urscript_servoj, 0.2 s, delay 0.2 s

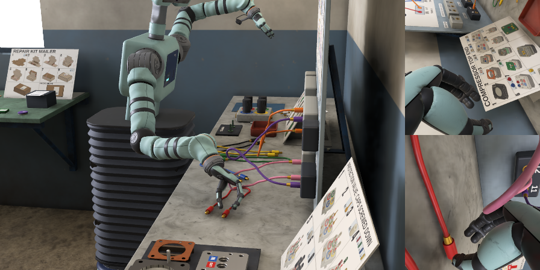R joints 14 40 34 77 27 -57 -12, 447 -721 31, -2 -63 -77, 98 -18 12, 27, tips 13 20 105, 18 59 106, 4 59 106. L joints 72 119 -52 99 157 -63 -68, 474 460 387, 58 21 -79, -34 94 0, 27, tips 13 -19 104, 18 -59 105, 3 -59 105. Torso joints 213. Base. Camera 656 -2154 659, -18 94 -28, 98 19 -2
servoj([0.2451, 0.6900, 0.5992, 1.3411, 0.4764, -0.9928, -0.2124]) # right
rq_move(170) # right
set_thumb([0.013, 0.020, 0.105]) # right
set_index([0.018, 0.059, 0.106]) # right
set_middle([0.004, 0.059, 0.106]) # right
servoj([1.2569, 2.0834, -0.9110, 1.7193, 2.7332, -1.1030, -1.1831]) # left
rq_move(169) # left
set_thumb([0.013, -0.019, 0.104]) # left
set_index([0.018, -0.059, 0.105]) # left
set_middle([0.003, -0.059, 0.105]) # left
set_torso([0.213])
set_base([0.000, 0.000, 0.0000])

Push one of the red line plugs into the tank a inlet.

servoj([0.2352, 0.6741, 0.5862, 1.3132, 0.4400, -0.9355, -0.2197]) # right
rq_move(168) # right
set_index([0.017, 0.060, 0.106]) # right
